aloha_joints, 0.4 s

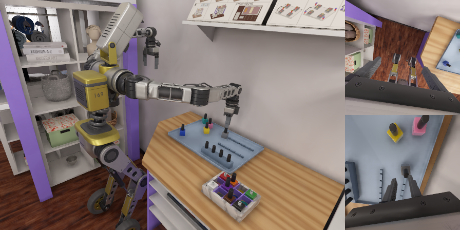R joints 92 62 -98 65 -87 85 72, 494 -482 100, 0 0 -100, 94 35 0, 30. L joints 128 30 -98 97 -56 97 -114, 391 101 334, 0 0 -100, 0 -100 0, 110. Torso joints 378. Base. Camera -453 -981 628, 64 64 -43, 72 -69 5
[2.238, 0.526, -1.716, 1.690, -0.979, 1.699, -1.981, 1.00, 1.601, 1.085, -1.706, 1.136, -1.512, 1.482, 1.265, 0.27, 0.378, 0.000, 0.000, 0.000]

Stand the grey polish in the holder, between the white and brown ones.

[2.238, 0.526, -1.716, 1.689, -0.978, 1.699, -1.982, 1.00, 1.594, 1.048, -1.702, 1.103, -1.510, 1.476, 1.277, 0.27, 0.378, 0.000, 0.000, 0.000]
